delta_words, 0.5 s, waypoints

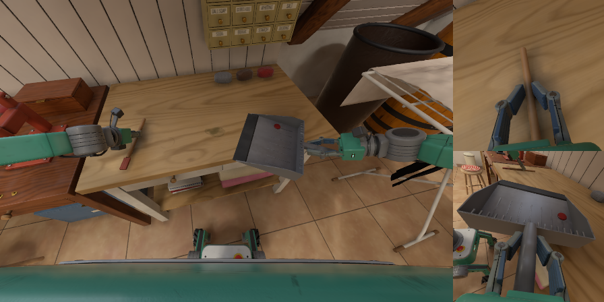R 290 421 306, -86 43 26, 29 1 96, 22. L -375 472 417, 1 70 72, 100 0 -2, 14. Base. Head 0 55. Camera 497, 0 82 57, 100 0 0

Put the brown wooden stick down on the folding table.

R up 7 away 72 cw 22 tipright 1 close 22 L down 9 tipaway 0 close 13 B500500500
